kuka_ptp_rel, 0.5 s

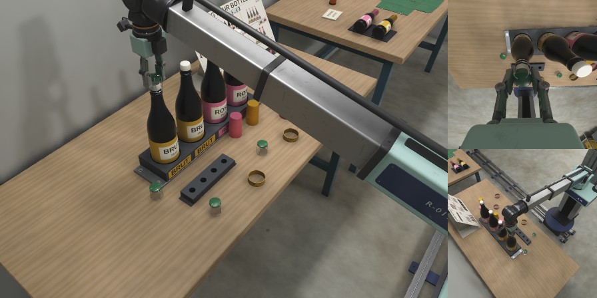R joints -2 104 229 227 0 -104 1, 940 25 329, 0 0 -100, 0 -100 0, 34. Torso joints 589. Camera 263 581 911, 44 -56 -70, -78 -62 0

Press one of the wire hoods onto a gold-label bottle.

PTP_REL {A1 -0.02, A2 -1.53, A3 -1.6, A4 -1.6, A5 0.00, A6 1.42, A7 0.02}
GRIP(24.0)
